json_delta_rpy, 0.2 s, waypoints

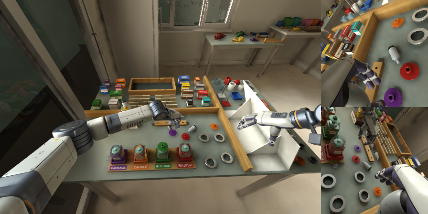R 400 -400 243, 0 0 -100, 71 71 0, 96, tips 15 -12 123, 21 106 124, 4 106 125, -13 107 122, -28 104 102. L 574 -95 84, 0 0 -100, -65 76 0, 28, tips 15 -25 124, 24 -68 125, 6 -68 125, -10 -40 66, -21 -39 59. Base. Camera 130 -3 698, 70 -3 -72, -4 -100 0

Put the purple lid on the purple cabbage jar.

{"right": {"position": {"x": 0.3, "y": -0.1, "z": -0.1}, "thumb": {"thumb_x": -0.1, "thumb_y": 0.1, "thumb_z": 0.0}, "ring": {"ring_x": 0.0, "ring_y": -0.1, "ring_z": 0.0}}, "left": {"position": {"x": 0.0, "y": 0.0, "z": -9.0}, "thumb": {"thumb_x": 0.3, "thumb_y": -0.3, "thumb_z": 0.0}, "index": {"index_x": 0.0, "index_y": -0.2, "index_z": 0.0}, "middle": {"middle_x": 0.0, "middle_y": 0.6, "middle_z": 0.0}, "ring": {"ring_x": 0.0, "ring_y": 0.0, "ring_z": -0.2}, "little": {"little_x": -0.6, "little_y": -0.1, "little_z": -0.4}}, "base": {"forward": 0.0, "left": 0.1, "turn_left": 0.0}}
